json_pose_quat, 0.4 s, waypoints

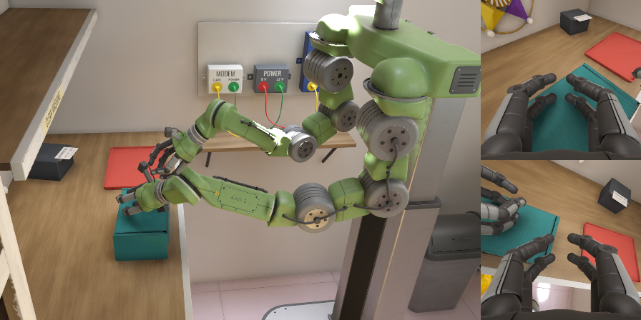R 591 -108 144, 70 -9 -70, 18 -94 30, 20, tips 19 -18 147, 18 18 146, -18 18 146, -18 -18 146. L 670 1 115, 61 -58 -53, -69 -72 -1, 14, tips 18 15 147, 18 -15 147, -18 -15 146, -18 15 146. Base. Camera 577 1055 851, -17 -85 -50, -99 16 5
{"right": {"position": [0.591, -0.108, 0.144], "rotation": [0.107, 0.912, 0.142, 0.370], "gripper": 0.020, "thumb": [0.019, -0.018, 0.147], "index": [0.018, 0.018, 0.146], "middle": [-0.018, 0.018, 0.146], "ring": [-0.018, -0.018, 0.146]}, "left": {"position": [0.670, 0.001, 0.115], "rotation": [0.177, 0.811, -0.329, 0.451], "gripper": 0.014, "thumb": [0.018, 0.015, 0.147], "index": [0.018, -0.015, 0.147], "middle": [-0.018, -0.015, 0.146], "ring": [-0.018, 0.015, 0.146]}, "base": [0.000, 0.000, 0.000]}

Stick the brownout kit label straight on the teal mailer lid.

{"right": {"position": [0.648, -0.187, 0.167], "rotation": [0.185, 0.879, 0.245, 0.364], "gripper": 0.021}, "left": {"position": [0.662, 0.025, 0.126], "rotation": [0.211, 0.781, -0.400, 0.431], "thumb": [0.018, 0.016, 0.147], "ring": [-0.018, 0.015, 0.147]}}
